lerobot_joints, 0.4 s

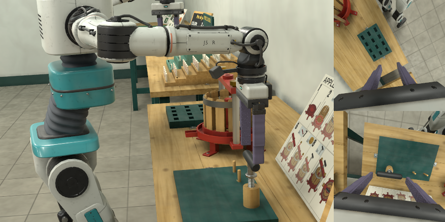R joints 111 92 -115 90 90 -86 13, 361 -577 157, 0 0 -100, 24 97 0, 120. L joints 103 63 -87 87 -84 105 -99, 475 400 303, 0 0 -100, -82 57 0, 55. Torso joints 379. Base. Camera -140 -1562 554, 28 93 -26, 95 -30 -5
{"right_j1.pos": 110.6, "right_j2.pos": 91.6, "right_j3.pos": -115.0, "right_j4.pos": 90.2, "right_j5.pos": 89.6, "right_j6.pos": -85.6, "right_j7.pos": 12.8, "right_grip.pos": 94, "left_j1.pos": 103.4, "left_j2.pos": 62.8, "left_j3.pos": -86.9, "left_j4.pos": 87.3, "left_j5.pos": -84.2, "left_j6.pos": 105.1, "left_j7.pos": -99.5, "left_grip.pos": 43, "t1.pos": 379.0, "forward.pos": 0.0, "left.pos": 0.0, "turn_left.pos": 0.0}

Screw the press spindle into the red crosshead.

{"right_j1.pos": 109.9, "right_j2.pos": 91.5, "right_j3.pos": -115.4, "right_j4.pos": 90.2, "right_j5.pos": 89.5, "right_j6.pos": -84.5, "right_j7.pos": 13.0, "right_grip.pos": 94, "left_j1.pos": 103.7, "left_j2.pos": 62.7, "left_j3.pos": -87.5, "left_j4.pos": 87.4, "left_j5.pos": -84.0, "left_j6.pos": 104.8, "left_j7.pos": -99.3, "left_grip.pos": 43, "t1.pos": 379.6, "forward.pos": 0.2, "left.pos": 0.1, "turn_left.pos": 0.0}
